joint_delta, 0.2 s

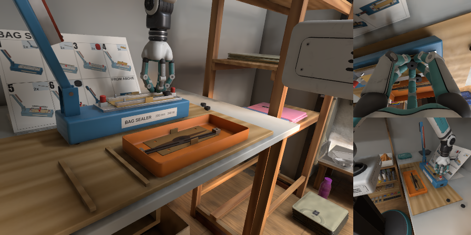R joints -8 44 93 0 44 166, 634 85 112, -1 0 -100, -93 -37 0, 22, tips 0 -19 146, 19 -6 146, 11 15 146, -11 15 146, -19 -5 146. Torso joints 785. Base. Camera 34 494 264, 72 -61 -33, -63 -78 6

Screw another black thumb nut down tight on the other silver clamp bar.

R500500500499501502501t500499499i501500499m500501499r499500499l500499499 B500500500
